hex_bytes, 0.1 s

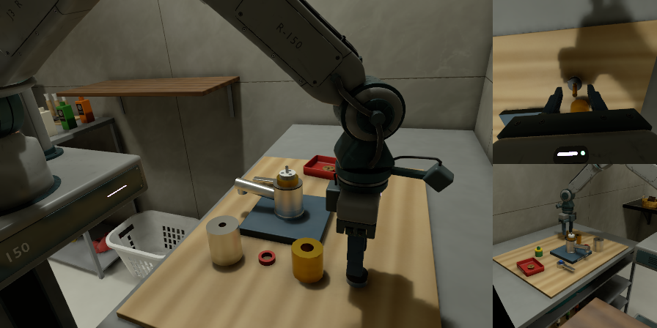R 135 329 377, 0 100 0, -41 0 -91, 48. Base. Camera 392, -4 40 91, 100 10 0

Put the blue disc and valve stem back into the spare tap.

7FF7FF884800800800906800800800
